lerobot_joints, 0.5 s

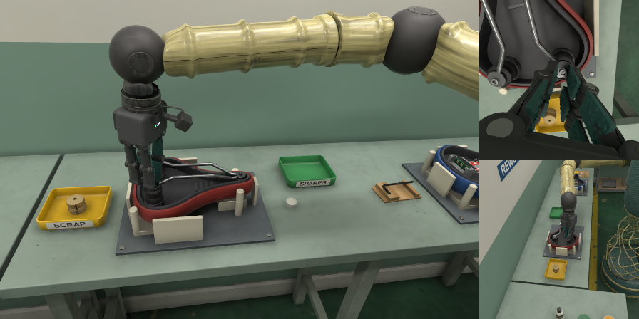R joints 95 -9 87 82 93 84 -145, 617 387 126, 3 6 -100, -82 57 1, 15. Torso joints 595. Camera 87 383 511, 78 -27 -56, -30 -95 5
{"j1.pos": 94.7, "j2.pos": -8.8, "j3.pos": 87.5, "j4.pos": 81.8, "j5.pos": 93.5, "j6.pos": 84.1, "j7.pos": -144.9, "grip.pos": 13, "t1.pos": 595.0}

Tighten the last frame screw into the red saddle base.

{"j1.pos": 96.0, "j2.pos": -9.1, "j3.pos": 85.8, "j4.pos": 81.5, "j5.pos": 93.7, "j6.pos": 85.4, "j7.pos": -92.5, "grip.pos": 0, "t1.pos": 594.6}
